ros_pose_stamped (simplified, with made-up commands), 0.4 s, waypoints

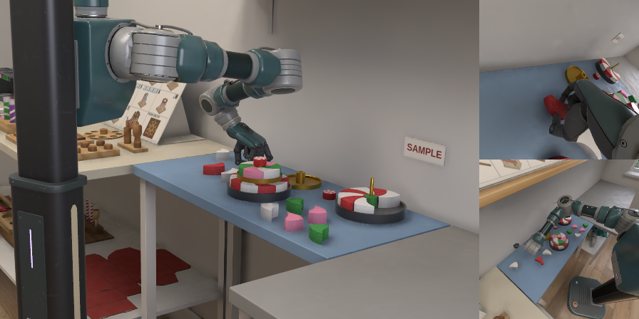R 552 -147 815, 6 0 -100, 17 -99 1, 15, tips 18 26 107, 18 66 108, 7 45 63, -10 41 57, -21 41 52. Base. Camera -1097 -1002 1307, 85 46 -24, 48 -87 3
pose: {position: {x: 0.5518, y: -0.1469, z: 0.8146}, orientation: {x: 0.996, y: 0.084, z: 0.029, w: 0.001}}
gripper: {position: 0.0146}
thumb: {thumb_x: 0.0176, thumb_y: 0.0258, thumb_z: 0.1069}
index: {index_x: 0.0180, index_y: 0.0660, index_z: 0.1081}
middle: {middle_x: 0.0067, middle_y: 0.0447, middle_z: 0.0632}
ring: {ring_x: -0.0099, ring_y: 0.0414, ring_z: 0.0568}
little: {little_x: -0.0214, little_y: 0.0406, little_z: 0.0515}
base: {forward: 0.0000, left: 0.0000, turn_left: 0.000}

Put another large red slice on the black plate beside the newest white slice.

pose: {position: {x: 0.5480, y: -0.1550, z: 0.8833}, orientation: {x: 0.992, y: 0.120, z: 0.032, w: 0.001}}
gripper: {position: 0.0000}
thumb: {thumb_x: 0.0171, thumb_y: 0.0320, thumb_z: 0.1044}
index: {index_x: 0.0186, index_y: 0.0578, index_z: 0.1046}
middle: {middle_x: 0.0067, middle_y: 0.0446, middle_z: 0.0630}
ring: {ring_x: -0.0104, ring_y: 0.0418, ring_z: 0.0565}
little: {little_x: -0.0213, little_y: 0.0411, little_z: 0.0509}
